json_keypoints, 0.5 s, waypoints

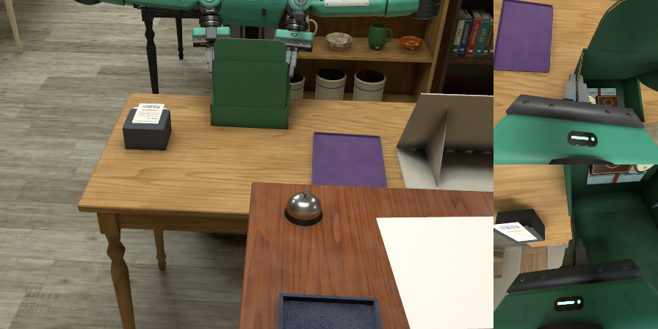R 539 -24 176, 63 16 -76, -24 97 0, 2. L 521 202 174, 65 -5 -76, -7 -100 0, 2. Base. Camera 2074 331 954, -80 -13 -58, -16 99 0
{"right": {"points": [463.2, -42.3, 266.9, 541.4, -34.4, 175.6, 536.1, -12.8, 175.6]}, "left": {"points": [443.7, 208.2, 265.7, 520.6, 191.4, 174.5, 522.2, 213.6, 174.4]}, "base": [0.0, 0.0, 0.000]}

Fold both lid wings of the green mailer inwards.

{"right": {"points": [461.5, 0.3, 265.5, 536.8, -20.2, 173.8, 539.5, -0.4, 173.7]}, "left": {"points": [449.4, 165.6, 265.5, 526.0, 178.9, 173.5, 520.1, 198.0, 173.5]}}
